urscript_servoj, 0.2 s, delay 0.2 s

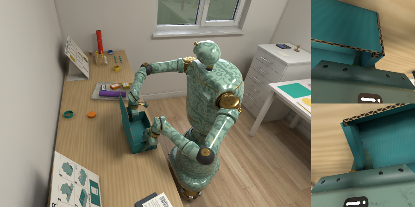R joints 94 23 -94 85 113 -100 93, 548 -103 23, 1 -3 -100, -1 100 -3, 9. L joints 74 39 -75 110 75 -100 99, 556 157 25, 45 -1 -90, 0 100 -1, 9. Torso joints 242. Base. Camera 792 873 972, -30 -72 -62, -94 33 6
servoj([1.6339, 0.4005, -1.6388, 1.4787, 1.9659, -1.7491, 1.6278]) # right
rq_move(234) # right
servoj([1.2879, 0.6750, -1.3138, 1.9166, 1.3070, -1.7512, 1.7359]) # left
rq_move(234) # left
set_torso([0.242])
set_base([0.000, 0.000, 0.0000])

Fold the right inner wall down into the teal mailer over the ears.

servoj([1.6543, 0.3643, -1.6665, 1.4558, 1.9801, -1.7891, 1.6625]) # right
rq_move(245) # right
servoj([1.2698, 0.6693, -1.3248, 1.9162, 1.2550, -1.7351, 1.7419]) # left
rq_move(255) # left
set_base([0.000, 0.000, 0.0005])
